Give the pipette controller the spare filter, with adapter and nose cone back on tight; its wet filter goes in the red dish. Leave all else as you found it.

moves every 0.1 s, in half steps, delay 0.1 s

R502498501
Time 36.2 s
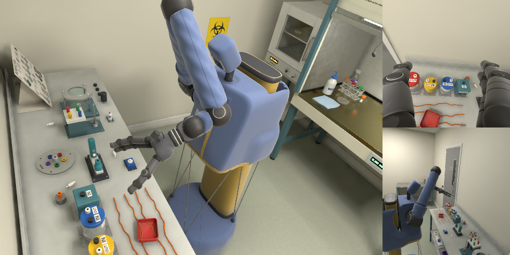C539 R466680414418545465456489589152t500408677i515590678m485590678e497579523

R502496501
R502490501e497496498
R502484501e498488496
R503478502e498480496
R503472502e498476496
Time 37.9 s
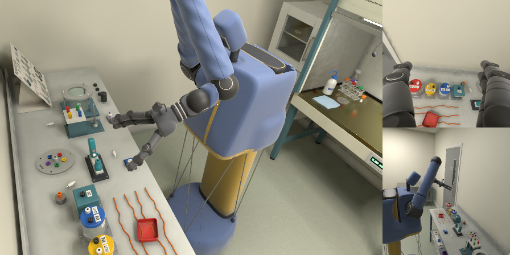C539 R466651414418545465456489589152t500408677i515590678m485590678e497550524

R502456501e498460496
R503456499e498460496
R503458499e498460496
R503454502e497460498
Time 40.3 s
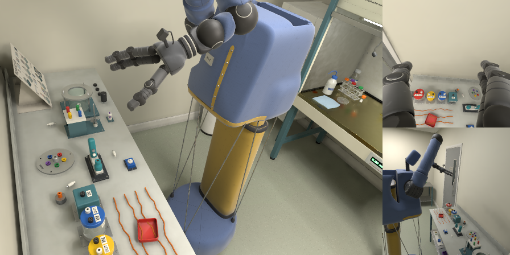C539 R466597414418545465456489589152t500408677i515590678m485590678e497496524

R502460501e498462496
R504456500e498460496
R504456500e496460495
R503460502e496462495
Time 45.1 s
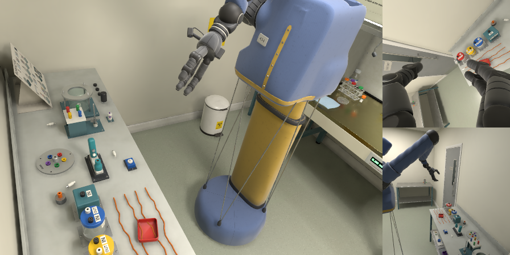C539 R505615441455563436523577559095t500436677i515553678m485553678e486512578

R452578514447542432500t500510500i500488500m500488500
R452576514447544432500t500510500i500488500m500488500e392648573
R451574515449546433500t500510500i500489500m500489500e407646571
R452572518451548434500t500511500i500495500m500495500e421646567
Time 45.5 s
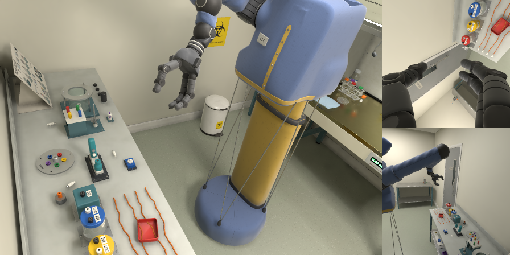C539 R494632444463556426573567514069t500447677i515539678m485539678e465541591

R453570516450550435500t500512500i500496500m500496500e435644559
R453568516450552435500t500512500e448642553
R452566518451554438500t500502500i500497500m500497500e459636546
R451564520451554441500t500507498i500492498m500492498e467634543
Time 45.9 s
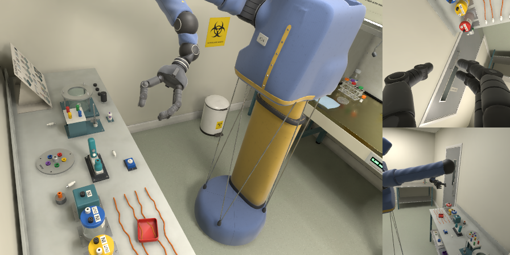C539 R483647448458547422591521464050t500461677i515534678m485534678e454569601

R452560518451556441500t500502500i500499500m500499500e476628532
R455558517452556444500t500510498i500495499m500495499e484624523
R459554515455554450500t500502501i500503501m500503501e492620514
R463548515459552455500e498622508
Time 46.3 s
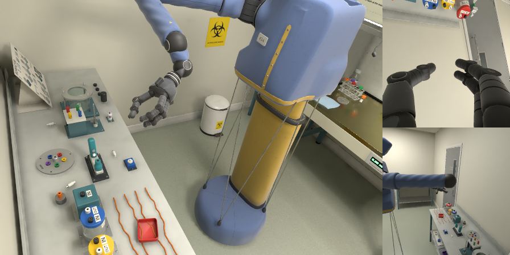C539 R471660452445541427565467432040t500467676i515529677m485529677e450595605

R470540512463546460500e503618506
R476534509468540467500i500502500m500502500e507610504
R481528509472536472500e515610502
R482526508474534473500e521612501
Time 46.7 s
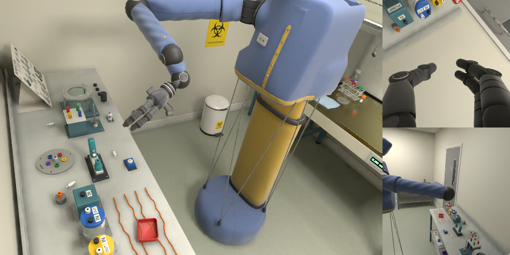C539 R464669455434541437528435429044t500466677i515532678m485532678e453622606

R484524507475532476500e530614501
R484522507478532478500e532618498
R486522508477532480500e540612496
R487522506477532480500e544606496
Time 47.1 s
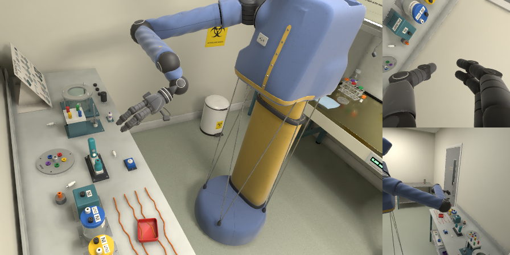C539 R459675458428544446498421439044t500466677i515533678m485533678e461650606

R488522509476532479500e551602496
R488522509476534479500e552592491
R486522508474536478500e550580490
R484526507471542474500e551574488
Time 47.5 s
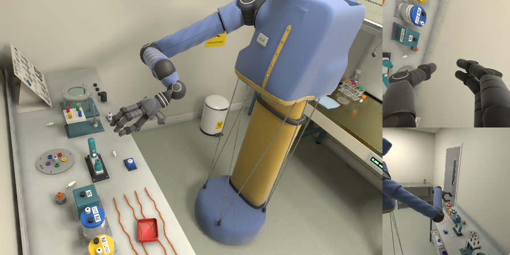C539 R454682460424548456470415458044t500466677i515533678m485533678e475676604

R477536512464552470500e562574478
R472546516459562464500e566574474
R469548517457568463500
R471550518459570464500
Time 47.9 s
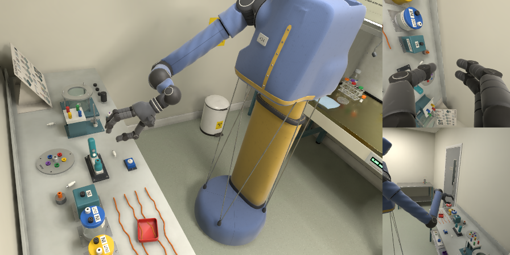C539 R448691464424559473438421500044t500466677i515533678m485533678e492695598

R471548518458570466500
R470550519459572467500
R470548519461574468500
R471548518462574470500
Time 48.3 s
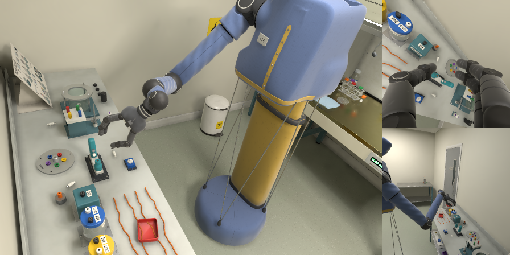C539 R441704470433574492435448555044t500466677i515533678m485533678e504704591

R470548519463576471500
R468548523465576472500e531512463
R466546522466578475500
R466548522468580476500
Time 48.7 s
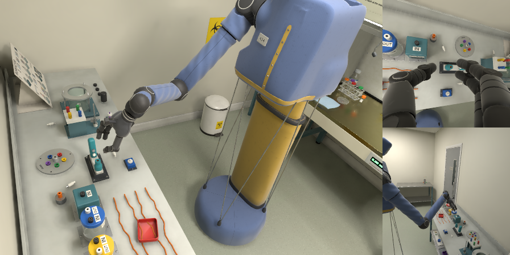C539 R434716476451587504470479593044t500466677i515533678m485533678e511707584

R463550523469582477500
R464550525472582477500
R465550528474584478500
R467550529477584480500
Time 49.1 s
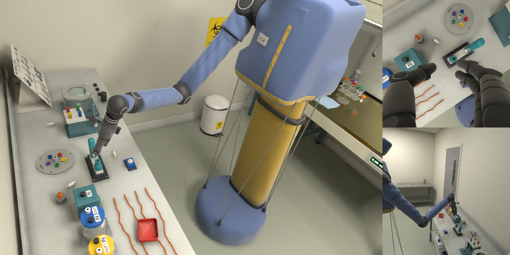C539 R426729482473596507529501596044t500466677i515533678m485533678e515707578

R471550529481584482500e492486482
R477546528484578484500e483482485
R480542526488568486500e479478485
R487536522491558488500e478478482
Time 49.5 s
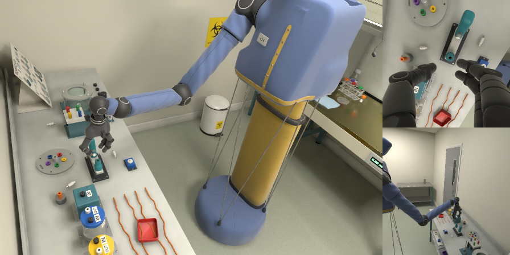C539 R421741488492600504578504562044t500466677i515533678m485533678e513705575

R494528518494546490500e482480483
R497522512496536491500e487484483
R499514509497526494500e487484483
R501510505500518496500e490484485
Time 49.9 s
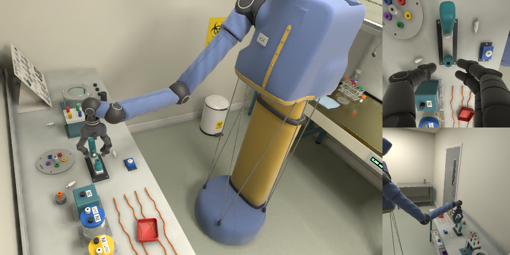C539 R419747492501600501594499533044t500466677i515533678m485533678e510702573

R502504504501510498500e494488487
hold
R503496499
hold
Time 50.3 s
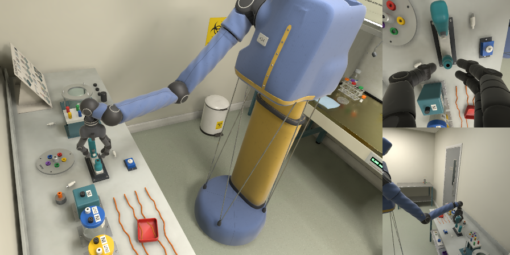C539 R419749492502600500596498527044t500466677i515533678m485533678e509701573

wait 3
R504496500
R504494500
R504492500
hold
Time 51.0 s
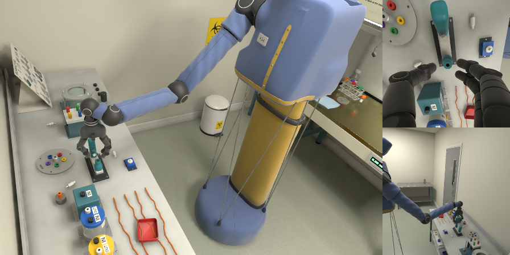C539 R419748492502600501596498528044t500466677i515533678m485533678e509701573

hold
R503498499
R508502495
R510508492
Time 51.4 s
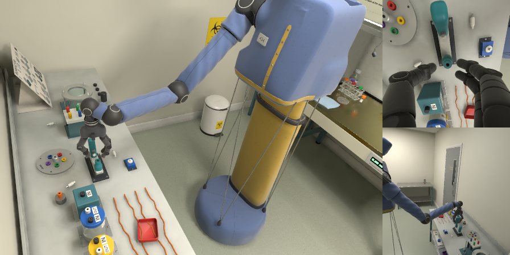C539 R420749492502600501596498528044t500466677i515533678m485533678e509701573

R509526493
R506542497
R505552499e518498469
R504550500e513492466
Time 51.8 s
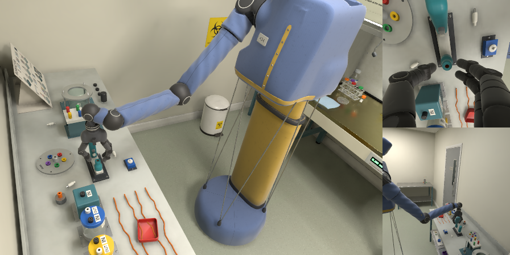C539 R420757491503600500596497528044t500466677i515533678m485533678e513702569

R503542499e511490465
R503534499e513494470
R502524501e510496478
R504516500e508496482
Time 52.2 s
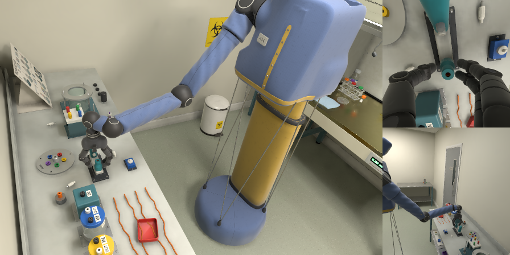C539 R420766491503600500596497528044t500466677i515533678m485533678e515702565

Re504494486
hold
hold
R502496501500498500500t500509500i500492500m500492500
R502496501500496500500t500512500i500488500m500488500
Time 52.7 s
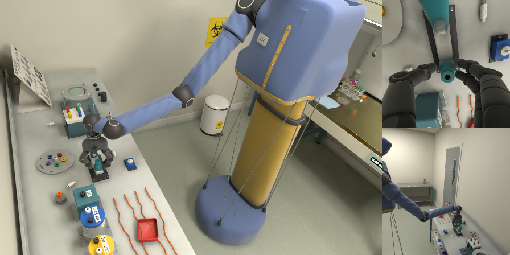C539 R421767491502600500596498528044t500466677i515533678m485533678e516702564

Rt500511500i500488500m500488500
R503496502502494501500t500504499i500498500m500498500
R502496501502486501500t500510495i500494497m500493497
R503498499500472500500t500519492i500487495m500487495
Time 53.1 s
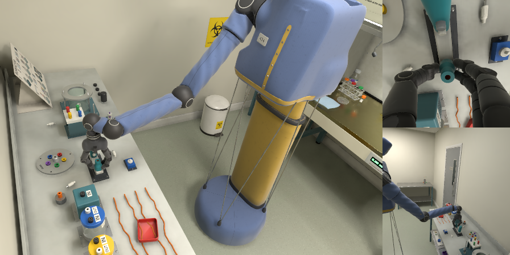C539 R421767491502600501595498532028t500474677i515525679m485525679e516702565

R504496498499442502500t500521491i500484494m500484494
R504494498499412502500t500521492i500484495m500483495
R505494499500396500500
R505494499500394500500
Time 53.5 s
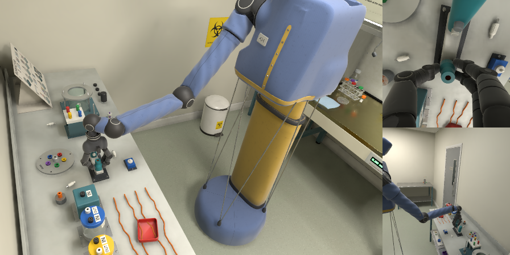C539 R420767491502600502569497573025t500476676i515524677m485524678e518705568

R505496499499394502500m500483494
R504496500497394501500
R504496500500396500500
R504498500500396500500
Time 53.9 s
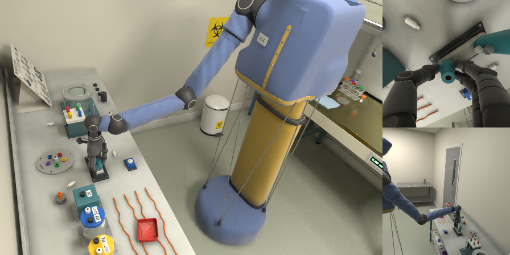C539 R421767490500600502497498600025t500476676i515523678m485524678e521708570

R505498503500396500500
R505496503498394499500
R502496504498394499500
R502496504500396500500
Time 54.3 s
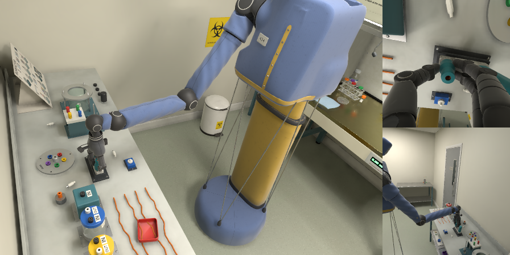C539 R422767490499600502427498569025t500476676i515523677m485524678e524711571

R502496504500396500500
R501496505500396500500
R501498505500396500500
R500498504500396500500
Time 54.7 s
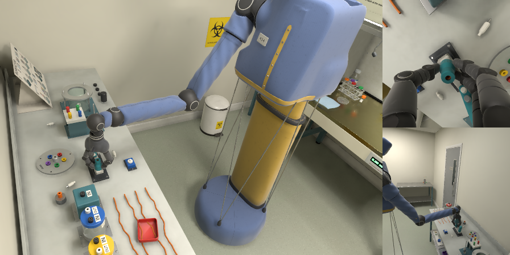C539 R422766491498600500400498499025t500476676i515523677m485524678e525711571

R500496504500396500500e481482484
R500496504500394500500
R500496504501394498500
R498496503501396498500
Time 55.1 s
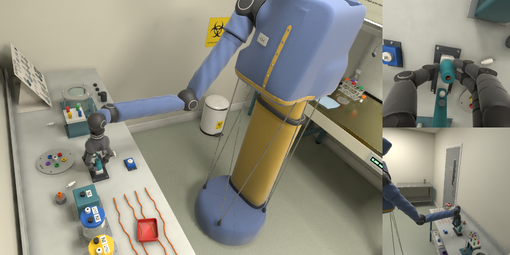C539 R422767491498600498430497428025t500476676i515523678m485524678e522708568

R496496502501396498500
R499496502501396498500
R497494501501396498500
R497496501500396500500
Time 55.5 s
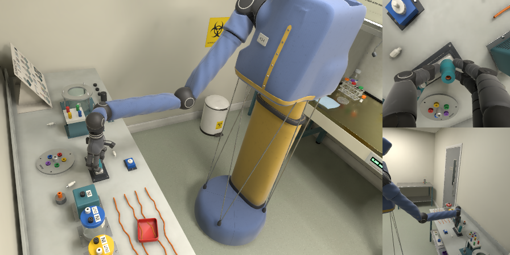C539 R421767492500600498500498400025t500476676i515523678m485524678e516703565

R498494499500394500500e438450496
R500496500503396499500
R499496497503400499500e436450506
R501494498501402498500e455466506
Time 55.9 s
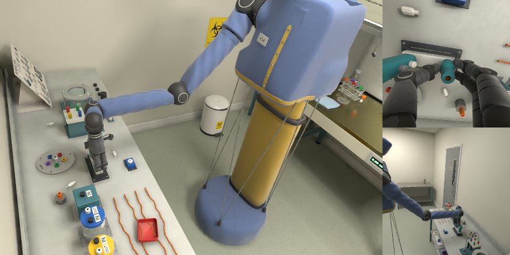C539 R421767492501600499570498429025t500476676i515523678m485524678e506694564

R501494498501402498500e471478506
R502494497500402500500e481486505
R504494498500402500500e484490507
R504494498500400500500e487492506
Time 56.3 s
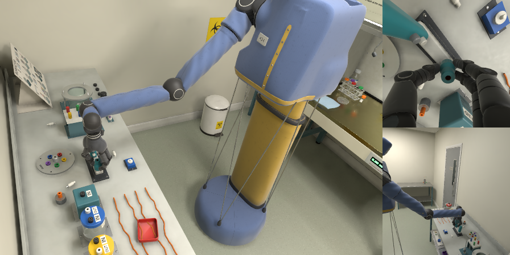C539 R420767491502600500600498494025t500476676i515523678m485524678e503692564

R504494498500412500500e489494507
R504494498500430500500e489496507
R505494499499456502500
hold
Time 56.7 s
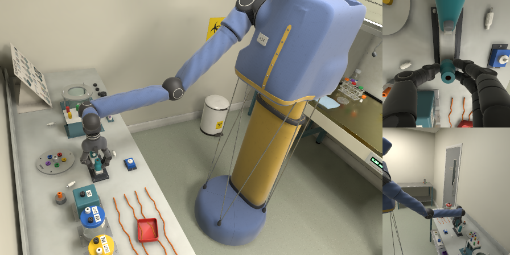C539 R420767491502600501586497550025t500476676i515523678m485524678e503691564

hold
R504496500502500501500t500519493
Rt500509497i500493498m500492498e497502505
R504494500500502500500t500499500i500500501m500500501
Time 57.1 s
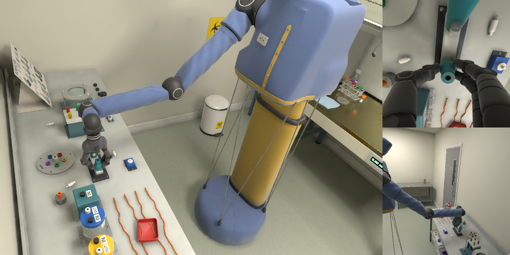C539 R420767491502600501584498554025t500476676i515523678m485524678e503691563

R504496500500504500500t500498500i500502500m500502500e504508505
R504496500500508500500t500497500i500503500m500503500
R504496500500520500500t500497500i500503499m500503499
R503494502499536502500t500495500i500504500m500504500
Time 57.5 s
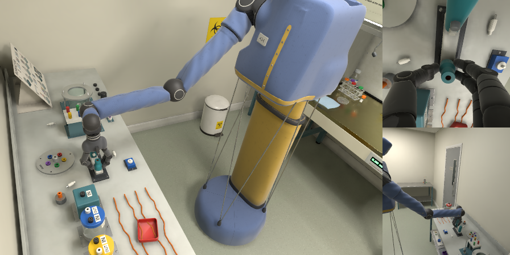C539 R420767491502600501587497550031t500473676i515526678m485527678e505693563

R505494503499566502500i500504500
R505496503500590500500
R505496503500602500500
R505496503501604503500t500499500
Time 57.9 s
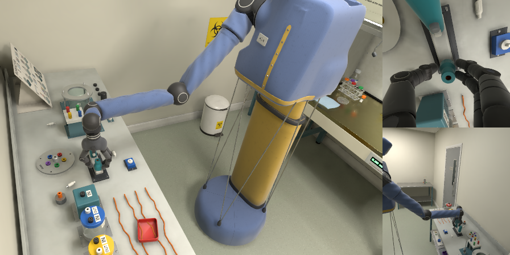C539 R420767491503600500600497499039t500469676i515530678m485530678e513699563

R505496503501604503500
R503496502501602503500
R503496502500602500500
R503496502499602502500
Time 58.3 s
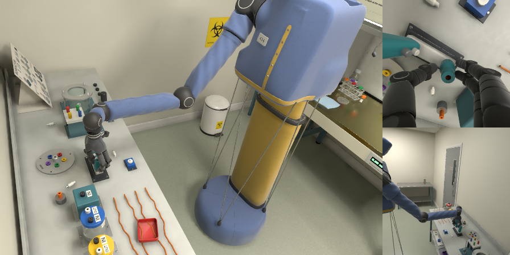C539 R421766491502600499570498429040t500468676i515531678m485530678e520706566

R506496501501604503500
R506496501501604503500
R505498499500604500500
R504496498500602500500
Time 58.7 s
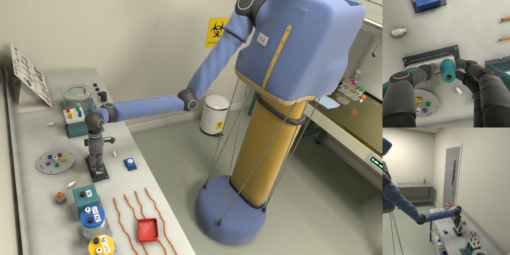C539 R421766492500600498500498400040t500468676i515531678m485530678e524710569

R505498499499602502500
R505498499499604502500
R505496499500604500500
R504494498502602501500
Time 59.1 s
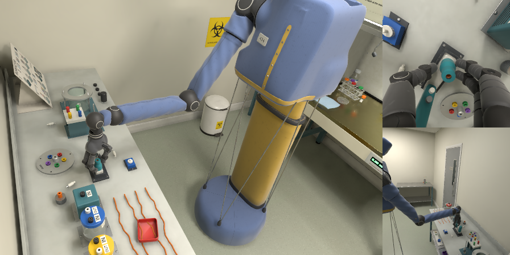C539 R421766491499600498430498428040t500468676i515531678m485530678e526711571

R504496498502602501500
R504496498499604502500
R504496498499604502500
R504496498500602500500
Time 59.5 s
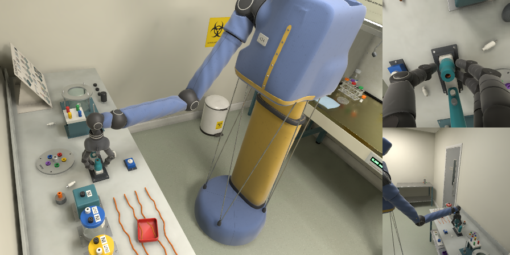C539 R422766491498600499400498497040t500468676i515531678m485530678e524711572

R502496497500602500500
R502498497500604500500
R501498498503604499500
R499494497503602499500
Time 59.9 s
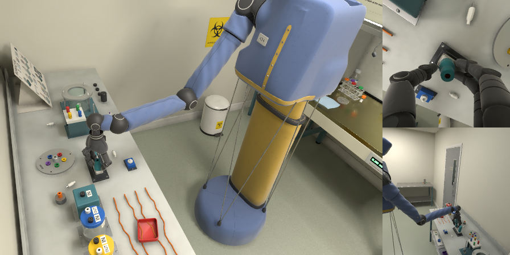C539 R422766491499600501427499568040t500468676i515531678m485530678e520707570

R499494497500602500500
R501496498500604500500
R502496501500604500500
R502496501502602501500
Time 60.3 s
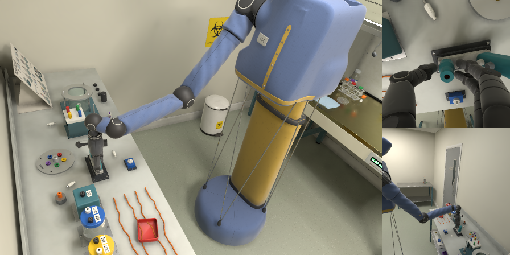C539 R421766491500600501495499600040t500468676i515531678m485530678e516702565

R500496500503602499500
R500496500501604498500
R502494501501604498500
R503494502503600499500e490460450
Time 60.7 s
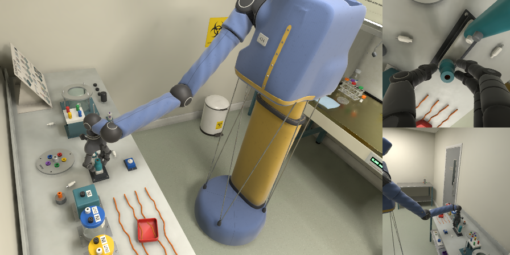C539 R420766491501600500566499575040t500468676i515531678m485530678e512695557

R503494502503582499500e497474466
R502494504502560501500e500488481
R502494504500532500500
hold
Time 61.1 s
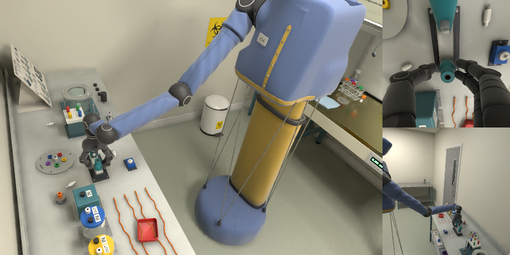C539 R420766491502600500596498529040t500468676i515531678m485530678e511692553

R504494500
hold
hold
hold
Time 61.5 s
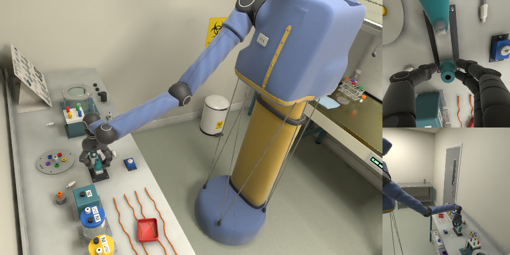C539 R420766491502600500596498528040t500468676i515531678m485530678e511692553

R505492503
hold
hold
hold
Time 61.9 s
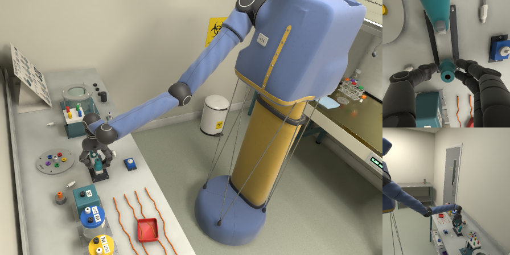C539 R420766491502600500596498529040t500468676i515531678m485530678e511692553

Rt500508500i500492500m500492500e503502502
R505494503502498501500t500502500i500499500m500498500
R504494505t500508498i500493498m500493498e505506508
R503494502500494500500t500499500i500495500m500495500e507506504
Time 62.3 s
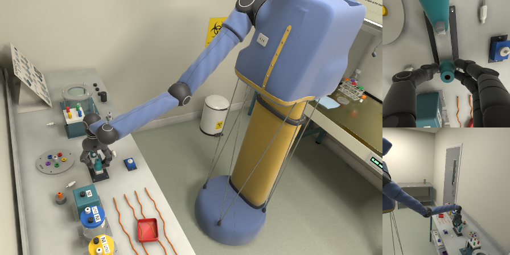C539 R420766491502600501596498529032t500472676i515527678m485526678e511693556

R503494502500486500500i500496500e506502497
R504494500500472500500i500497501m500501501
R504494500500442500500t500508498i500497499m500497498
R504494500500412500500t500516495i500491497m500490496
